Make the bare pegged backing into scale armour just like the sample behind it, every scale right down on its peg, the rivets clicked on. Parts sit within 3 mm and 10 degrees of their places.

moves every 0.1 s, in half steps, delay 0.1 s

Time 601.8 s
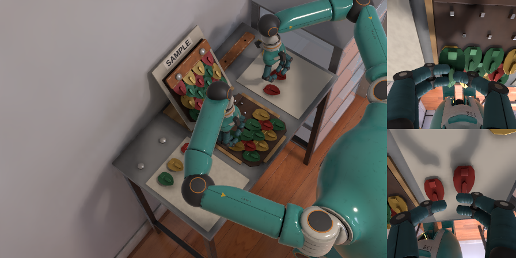C562 R538878494517597483570501571015t500484629i512515631m488515631e600825519 L498876434519597484563500577004t500511629i512489630m488489630e471822368

R509512521 L501514520502498500500
R501504506
R500504500500500500500
hold
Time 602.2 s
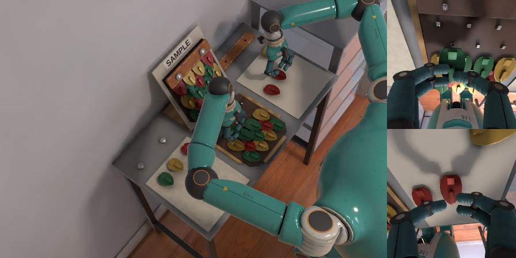C562 R540881499517597483571500570015t500484629i512515631m488515631e604824519 L499878438519597484563500578004t500511629i512489630m488489630e474824374

hold
L500500500
R502504498 L498508502502500500500
R505514495 L496522503502502500500
R505522493500502500500 L496528501502502500500
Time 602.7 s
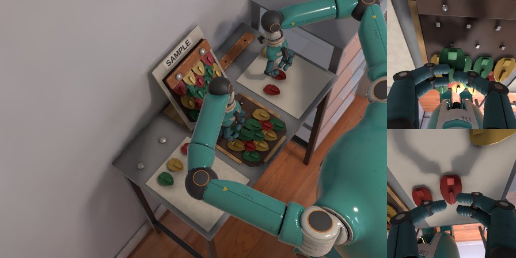C562 R540881499516597483571500570015t500484629i512515631m488515631e605824519 L499878438519597485563500578004t500511629i512489630m488489630e474824374

R505522495 L500526502
R503516496 L500522500
R502514498 L500520500
R500510498 L500514502
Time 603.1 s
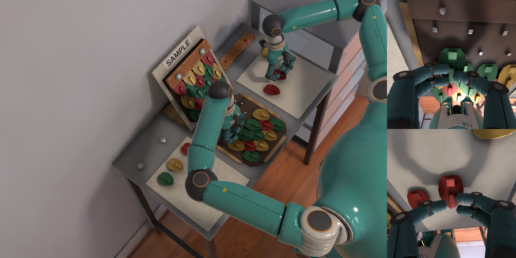C562 R541885497516597483572500570015t500484629i512515631m488515631e606825519 L498884439519597486563499577004t500511629i512489630m488489630e473827373

hold
L500502500
hold
hold
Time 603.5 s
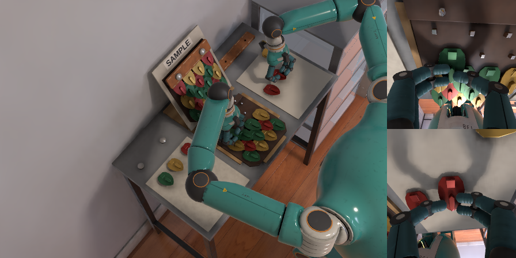C562 R541886497516597483572500570015t500484629i512515631m488515631e606826519 L498886439518597486563499577004t500511629i512489630m488489630e474828374

R502502500t500506500i500495500m500495500 L500500500t500494497i500506497m500505498
R502504500 Lt500500501i500501500m500501500
R500504502i500495500m500495500 L500498500t500502500i500499500m500499500
R500500500t500499500i500498500m500498500 L500494500t500503500i500497500m500497500
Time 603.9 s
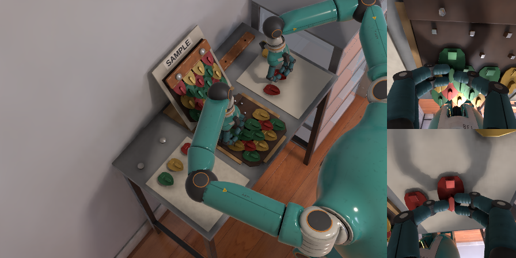C562 R541887497516597483572500570007t500488629i512512631m488512631e606826519 L498886439519597486563499577006t500512630i512489630m488489631e473828374

R500482500t500503498i500497498m500496498 L500484500t500503499i500496499m500496499
R498462498t500509494i500493495m500493495 L498470500i500497500
R492452487500498500500t500513491i500490493m500490493 L485460490t500502500m500498500
R482454471t500512492m500491494 L468458480
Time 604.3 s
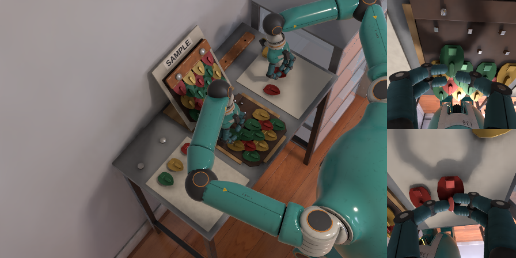C562 R541881497516597483572500570005t500489628i512511630m488510630e606824519 L498881438519597486564499577012t500515629i512486630m488485630e473826373

R463460449500496500500i500490495m500490495 L443462462
R449468431500494500500t500512493 L420468449i500499500
R444480420500494500500 L409480441
R443492418500496500500e418506481 L409494441
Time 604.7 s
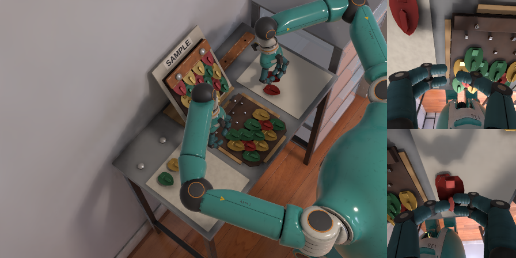C562 R532873485517597483569500572004t500489628i512511630m488511630e596824518 L484873430519597486563499577014t500516629i512485630m488485630e470822365

R442500420500496500500e417504475 L409500441498500500500e487496448
R444500420500494500500 L409502441e490492452
R444498420500494500500 L409502443
R444504420498494500500 L409514441
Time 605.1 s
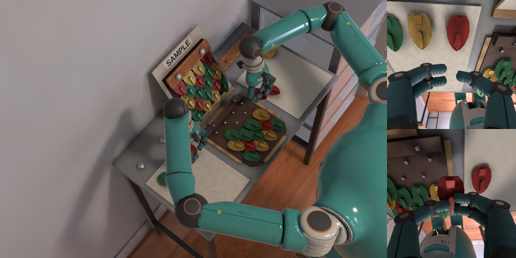C562 R522873469517597484567500574004t500489629i512511630m488511630e578825513 L467873419519597486563499577014t500516629i512484630m488485630e467821353

R442508422 L409520441
R444518424500496500500 L413528444
R458524440500496500500 L433528457
R473522460500496502500 L457524472498498502500
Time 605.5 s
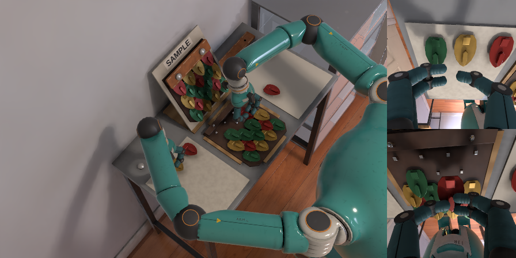C562 R510875452519597485564500577004t500489629i512511630m488511630e561828503 L448877406519597486563499577014t500516629i512484630m488485630e466823346

R488514482 L479514489
L494506497
hold
hold
